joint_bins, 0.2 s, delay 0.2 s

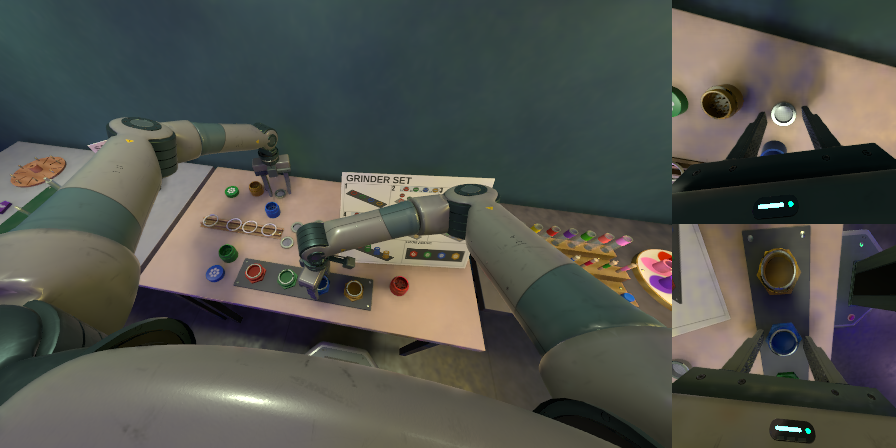R joints 67 1 -106 108 -117 83 35, 365 106 828, 0 0 -100, -98 21 0, 74. L joints 79 34 -109 60 -85 63 -133, 723 357 824, 0 0 -100, 36 -93 0, 66. Torso joints 803. Base. Head 10 55. Camera 128 15 1517, 56 10 -82, 17 -98 0

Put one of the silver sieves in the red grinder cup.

135 135 134 140 135 133 129 148 128 128 128 128 128 128 128 131 128 128 128 128 128 128
